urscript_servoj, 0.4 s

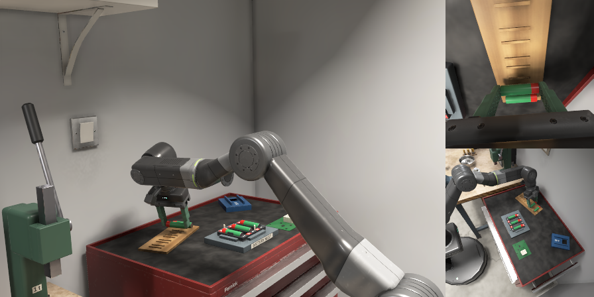R joints -3 56 37 -19 82 77, 776 -103 41, 10 -33 -94, 95 31 0, 64. Torso joints 401. Base. Camera -187 872 492, 61 -77 -17, -79 -62 -3
servoj([-0.0449, 0.9842, 0.6428, -0.3403, 1.4266, 1.3382])
rq_move(107)
set_torso([0.401])
set_base([0.000, 0.000, 0.0000])

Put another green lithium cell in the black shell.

servoj([-0.0243, 0.9263, 0.6417, -0.2968, 1.4885, 0.9889])
rq_move(130)
set_base([0.000, 0.000, -0.0005])
